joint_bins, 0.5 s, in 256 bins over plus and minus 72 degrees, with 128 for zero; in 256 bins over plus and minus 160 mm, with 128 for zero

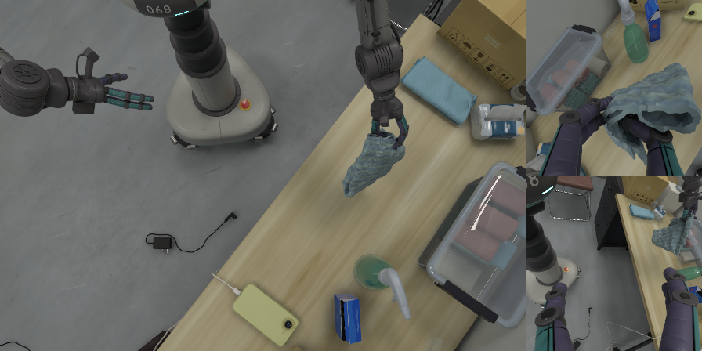R joints 144 40 44 105 -5 -58 -22, 293 -60 1084, -15 73 -66, 72 54 43, 83, tips 0 -50 96, 8 49 97, -8 49 97. L joints 151 28 -19 102 -25 6 60, 426 395 995, 73 21 -65, -14 -89 -44, 0, tips 0 5 94, 8 -5 95, -8 -5 96. Torso joints 300. Camera 578 147 1755, -16 0 -99, 12 99 -2

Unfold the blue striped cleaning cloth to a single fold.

128 128 128 128 128 128 128 255 128 128 128 128 128 128 128 128 128 120 128 150 97 161 94 158 0 128 128 128 128 128 128 128 128 128 128
